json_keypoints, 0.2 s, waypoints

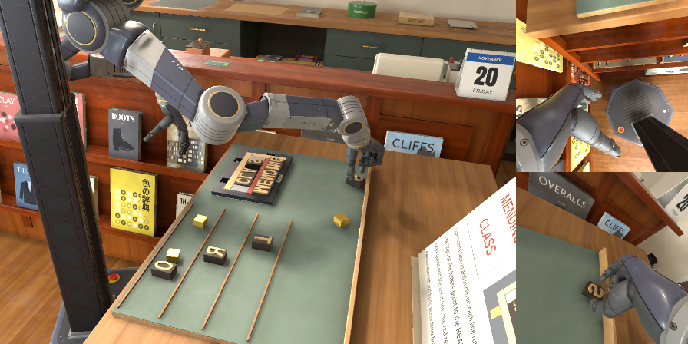R 682 -184 50, 3 2 -100, 75 67 3, 23, tips 16 20 124, 15 73 126, 6 44 74, -10 40 66, -22 39 59. L 164 126 -10, -52 -22 -82, -84 -4 54, 96, tips 15 12 123, 21 -106 124, 4 -106 125, -13 -107 122, -28 -104 102. Base. Camera 264 -1153 645, 13 85 -51, 99 -14 3
{"right": {"points": [679.0, -185.5, 170.1, 665.9, -197.9, 49.5, 698.1, -169.1, 50.8], "thumb": [15.5, 20.2, 124.2], "index": [15.3, 73.2, 125.6], "middle": [5.7, 43.6, 74.0], "ring": [-9.8, 40.3, 65.9], "little": [-21.6, 39.5, 58.9]}, "left": {"points": [226.2, 152.9, 89.4, 114.9, 124.2, 21.8, 212.4, 128.2, -40.9], "thumb": [15.1, 12.0, 123.1], "index": [21.1, -105.7, 124.2], "middle": [4.0, -106.2, 125.3], "ring": [-12.5, -106.9, 121.5], "little": [-28.1, -104.4, 102.2]}, "base": [0.0, 0.0, 0.000]}

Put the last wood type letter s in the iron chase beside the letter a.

{"right": {"points": [679.3, -186.2, 159.6, 668.3, -196.5, 39.1, 696.0, -171.7, 40.2], "thumb": [15.5, 22.1, 123.7], "index": [15.7, 69.2, 125.0], "middle": [5.7, 43.7, 74.2], "ring": [-9.8, 40.4, 66.0], "little": [-21.4, 39.5, 59.0]}, "left": {"points": [226.1, 152.8, 89.4, 114.9, 124.1, 21.8, 212.4, 128.2, -40.8]}}
